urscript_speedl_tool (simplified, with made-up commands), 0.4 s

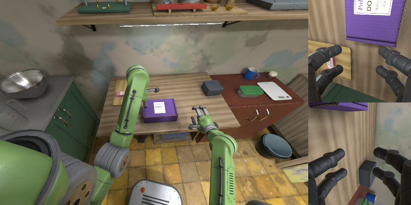R 244 556 379, -8 44 90, -4 -90 44, 44, tips 18 -30 147, 18 30 147, -18 30 147, -18 -30 146. L -68 503 440, -3 92 38, 8 39 -92, 56, tips 18 36 146, 18 -36 147, -18 -36 147, -18 36 147. Base. Camera 686, 0 77 64, 100 0 0

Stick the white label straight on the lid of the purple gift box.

right: speedl(in_tool([0.000, 0.000, 0.000, 0.00, 0.00, 0.00]), a=5)
right: rq_move(166)
right: set_thumb([0.000, 0.000, 0.000])
right: set_index([0.000, 0.000, 0.000])
right: set_middle([0.000, 0.000, 0.000])
right: set_ring([0.000, 0.000, 0.000])
left: speedl(in_tool([-0.026, -0.002, -0.009, 0.00, 0.00, 0.00]), a=5)
left: rq_move(141)
left: set_thumb([0.000, 0.000, 0.000])
left: set_index([0.000, 0.000, 0.000])
left: set_middle([0.000, 0.000, 0.000])
left: set_ring([0.000, 0.000, 0.000])
set_base([0.000, 0.000, 0.000])
